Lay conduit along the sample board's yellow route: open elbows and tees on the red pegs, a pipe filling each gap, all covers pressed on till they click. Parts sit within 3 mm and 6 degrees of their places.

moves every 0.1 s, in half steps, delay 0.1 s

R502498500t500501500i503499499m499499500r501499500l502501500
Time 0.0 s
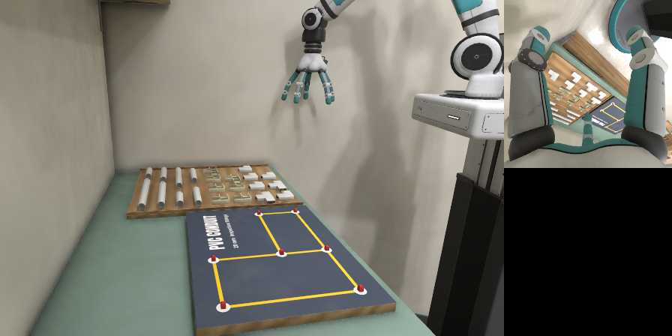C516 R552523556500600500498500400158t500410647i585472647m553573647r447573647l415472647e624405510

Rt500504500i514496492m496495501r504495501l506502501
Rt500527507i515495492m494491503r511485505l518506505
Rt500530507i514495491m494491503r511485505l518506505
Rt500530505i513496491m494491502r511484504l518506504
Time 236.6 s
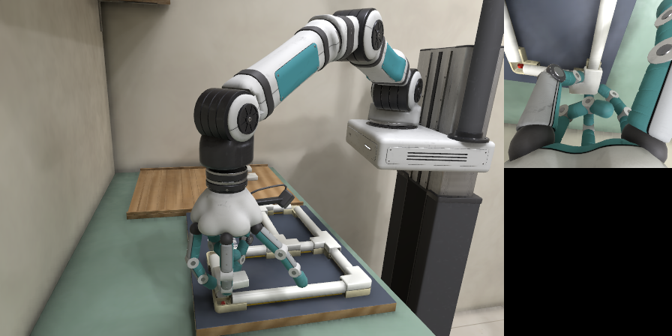C516 R491577367500600500446500416030t500478645i611464630m515519647r488520647l520506593e553480443

hold
hold
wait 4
R502496502
hold
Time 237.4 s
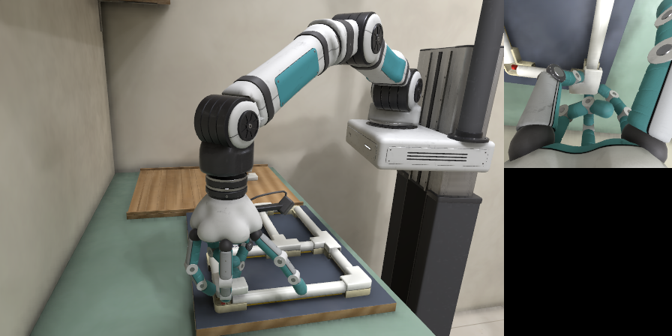C516 R491579367500600500446500416030t500478645i611464630m515519647r488520647l520506593e553482442

hold
hold
R500496506496506502500
R499498508492512501500
R502502506
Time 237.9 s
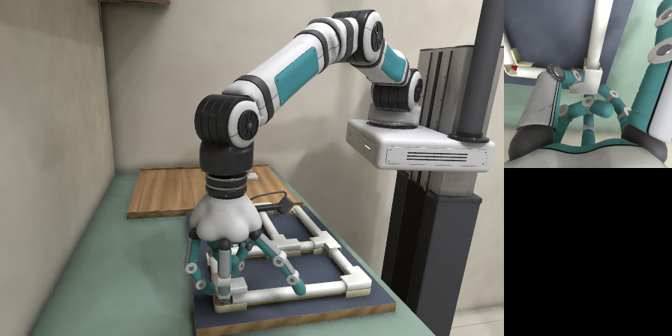C516 R491578367499600498443498418030t500478645i611464630m515519647r488520647l520506593e553481442

R502510504
R502512502
R502510502500502502500
R502508504
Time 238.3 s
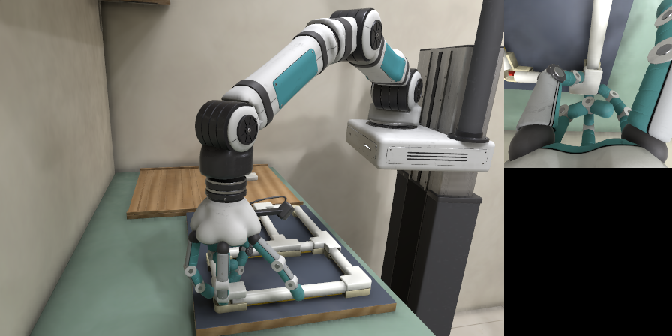C516 R491581367499600496441496419030t500478645i611464630m515519647r488520647l520506593e553480443

R504506502500500500500
R502504502
hold
hold
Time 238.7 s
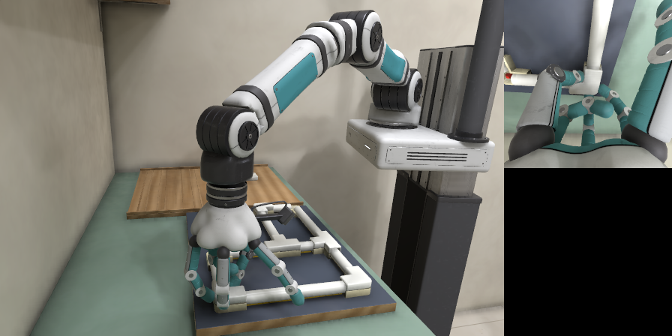C516 R491583367499600496441496419030t500478645i611464630m515519647r488520646l520506593e553481443

hold
Rt500490500m504506500r495507500
Rt500486499m505507500r495506499
Rt500487498m505507499r495506499
Rt500494500m503504500r497504500
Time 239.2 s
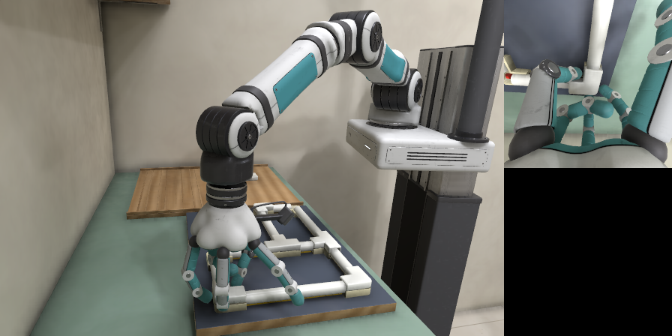C516 R491583367499600496441496419044t500468645i611464630m518524647r485524646l520506593e553481443

Rt500502502m500501500r498501501
Rt500505502m499499500r499499501
Rt500504502
Rm499499500
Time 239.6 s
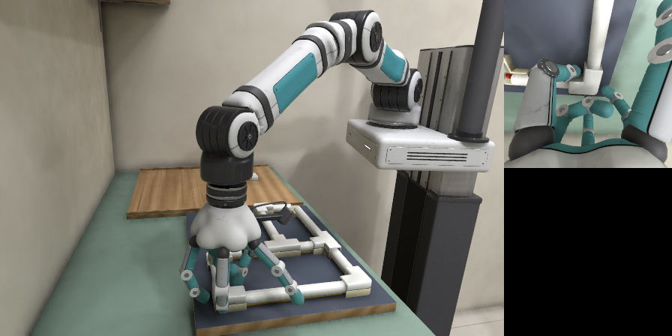C516 R491583367499600496441496419047t500468646i611464630m519526646r482526646l520506593e553481443

hold
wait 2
R504482502
R506468504
R515472517502500500500
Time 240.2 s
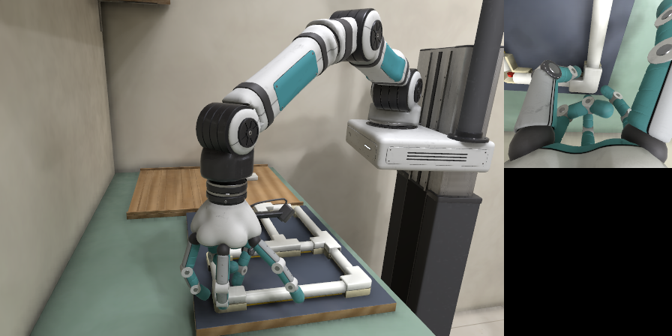C516 R491580367499600496441496419046t500469647i611464630m518525646r482525646l520506593e553481443

R524486530504500498500
R524496528504500498500
R519504519504500498500
R511516511
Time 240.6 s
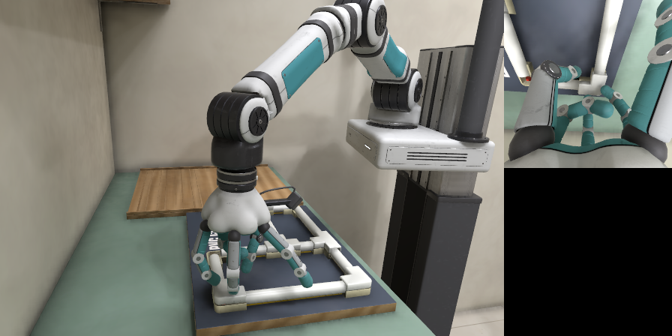C516 R495578372499600499441499419046t500469647i611464630m518525646r482525646l520506593e555473445

R504526504
R504528504
R506532506m499503502r500503502
R505532508m498504503r500505503
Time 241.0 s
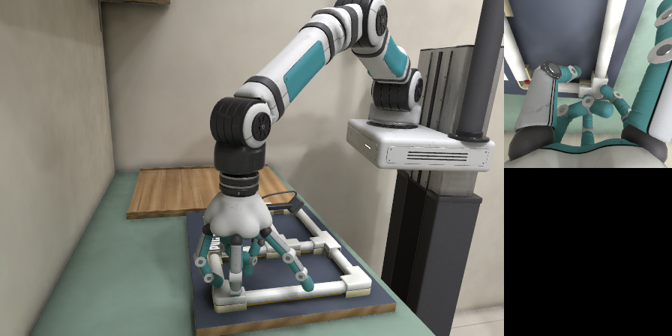C516 R495580372498600498441497419043t500469647i611464630m518522645r482522645l520506593e555474445

R505526508m496505503r502505503
R505506508m494505503r503506503
R505484508m493507503r504507503
R504484506
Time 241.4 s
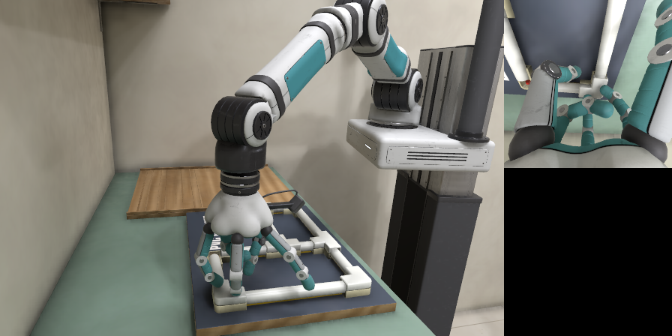C516 R496579373499600498441498419045t500469647i611464630m516525647r483525647l520506593e555473445

R502488504m504498499r498498499
hold
hold
R504484522500494500500
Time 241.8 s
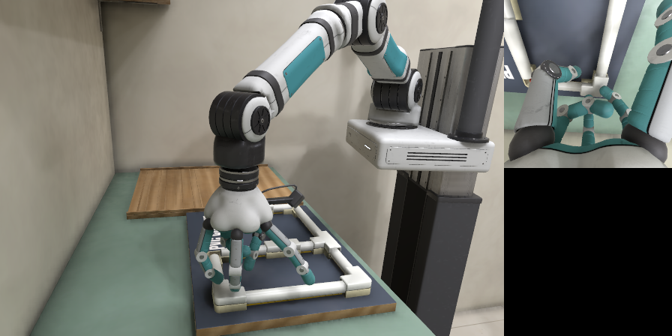C516 R496578373500600500441500419045t500469647i611464630m518525646r483525646l520506593e555472445

R505474546500486500500
R506476581500478500500
R508488609500470500500
R508494619500466500500
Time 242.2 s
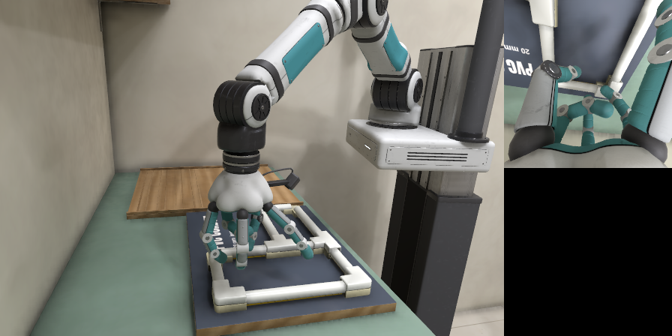C516 R496574386500600500452499412045t500469647i611464630m518525646r482525646l520506593e556463451

R510498619502464500500
R510498619502466500500
R510498619502466500500
R510498621500466500500
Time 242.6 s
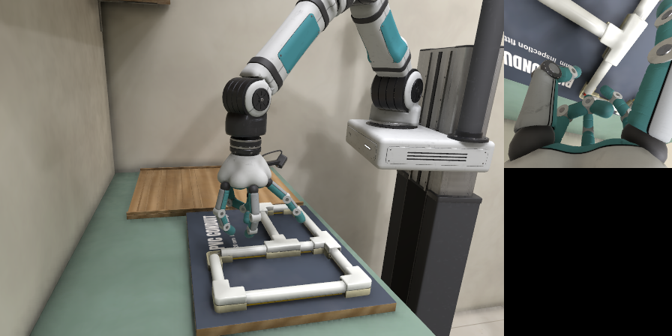C516 R498574413500600499477499403045t500469647i611464630m518525646r482525646l520506593e559449464

R510498621500466500500
R508498619502466500500
R508498619502466500500
R510498619502464500500
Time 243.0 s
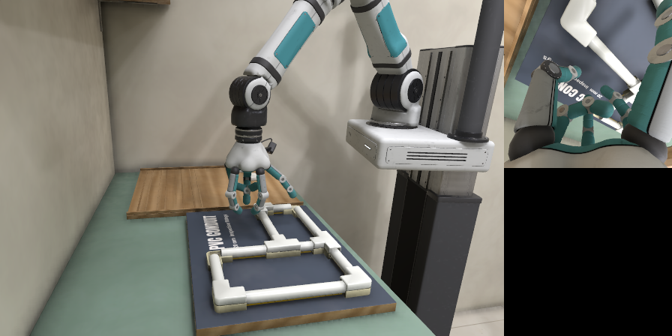C516 R499574439500600499503499400045t500469647i611464630m518525646r482525646l520506593e561441477

R510498619502464500500
R510498619502466500500
R508498619502466500500
R508498619502466500500
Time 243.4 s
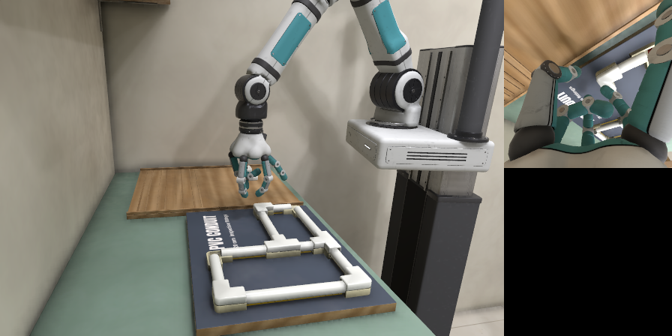C516 R501574469500600499533499406045t500469647i611464630m518525646r482525646l520506593e564434492

R508498619502466500500
R510498621502466500500
R510498621502464500500
R508500619502464500500
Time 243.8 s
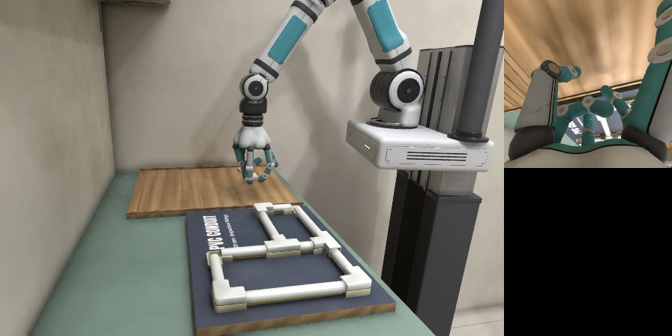C516 R502574495500600499557499418045t500469647i611464630m518524646r482525646l520506593e566432503

R508498619502466500500
R508498621502466500500
R508500617502466500500
R507508599502472500500
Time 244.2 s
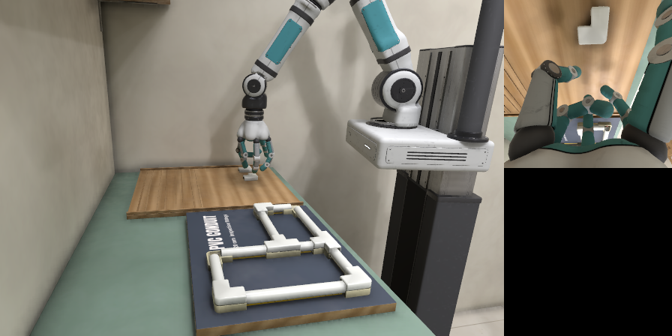C516 R503574518500600499574500433045t500469647i611464630m518524646r482525646l520506593e566431510

R507518577502478500500
R503528548502486500500
R502534524502494500500
R501522510
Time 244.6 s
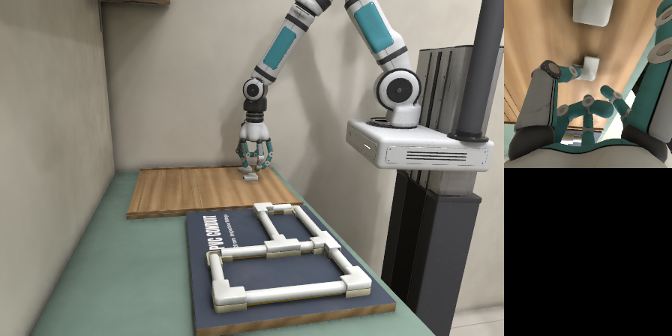C516 R504579532500600499583500445045t500469647i611464630m518524646r482525646l520506593e563434518

hold
hold
hold
hold
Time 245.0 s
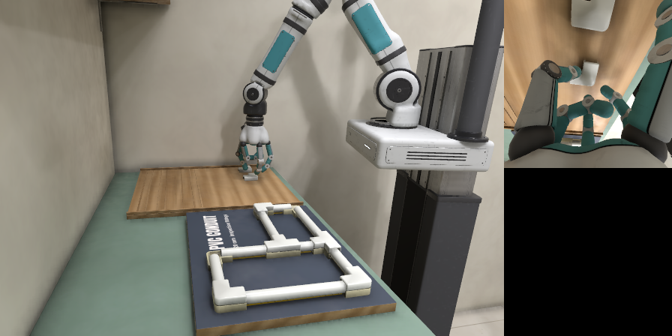C516 R504581533500600500583500445045t500469647i611464630m518524646r482525646l520506593e561435519

hold
R500500500
R500500498500498500500
hold
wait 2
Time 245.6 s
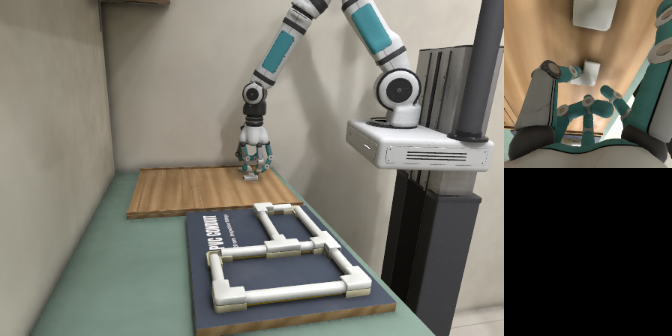C516 R504581533500600500584500446045t500469647i611464630m518524646r482525646l520506593e561435518

R502510502
R502522502
R502524500
R502518500
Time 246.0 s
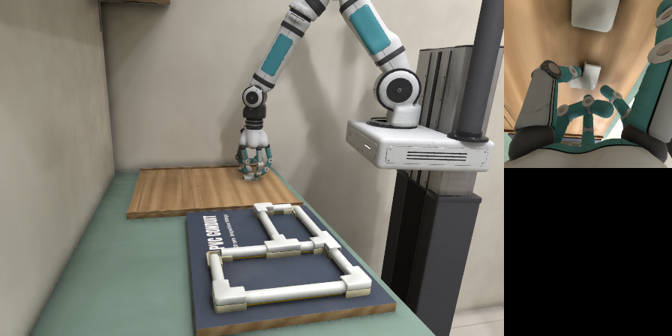C516 R504585533500600500584500446045t500469647i611464630m518524646r482525646l520506593e559437519

R502514500
R502508500
R502502500
hold
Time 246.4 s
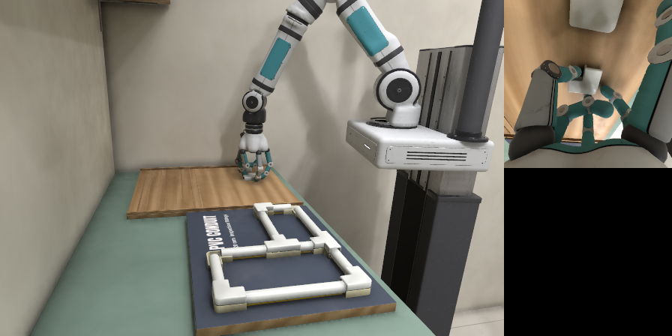C516 R504587533500600500584500446045t500469647i611464630m518524646r482525646l520506593e556438519

hold
Rt500508500m495494500r504493500
hold
Rt500507500r504494500
Rt500504499m498497500
Rt500504499m498497500r502498500
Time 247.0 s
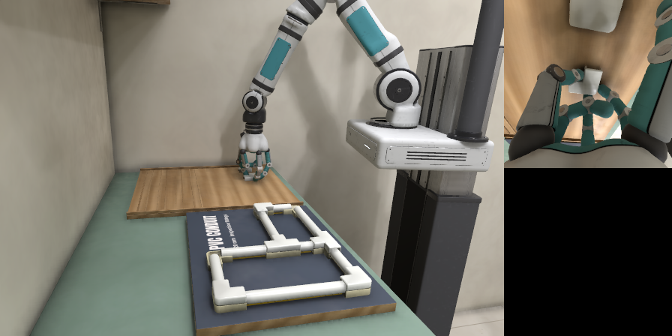C516 R504587533500600500584500446033t500476647i611464630m514520647r485520647l520506593e556438519

Rt500506498m497495499r504496499
Rt500507498m496494498r505495499
Rt500507497m495493497r506494498
Rt500508496m494492496r506494497
Rm493492495r506494495
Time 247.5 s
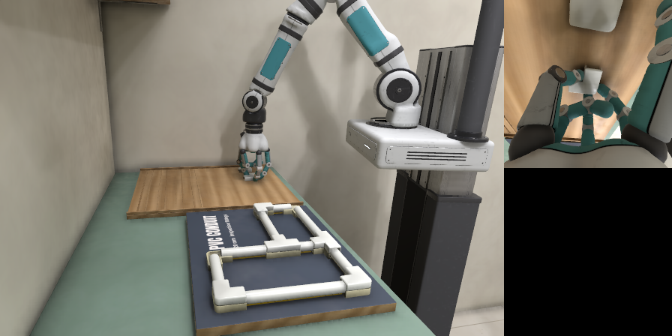C516 R504587533500600500584500446030t500477647i611464630m514519648r486519648l520506593e557438519

hold
hold
R502486502t500501500m499500499r500499500
R502468498500502500500r501499500
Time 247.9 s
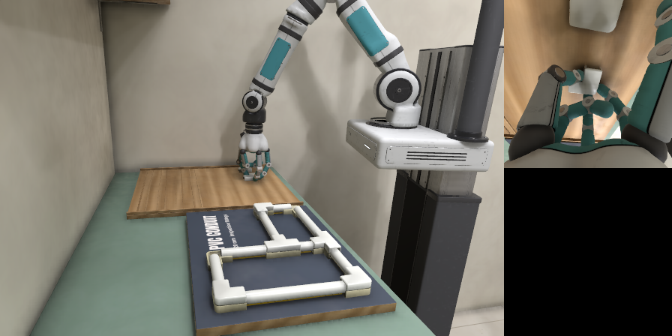C516 R504587533500600500584500446030t500477647i611464630m514518647r486518647l520506593e556438519

R499446480500514500500t500502499m498499498
R495432458500528500500t500504498m497497498r503498498
R489448429500548500500t500505497m496496498r504497498
R487472405498566500500t500506497m495495498r505496497
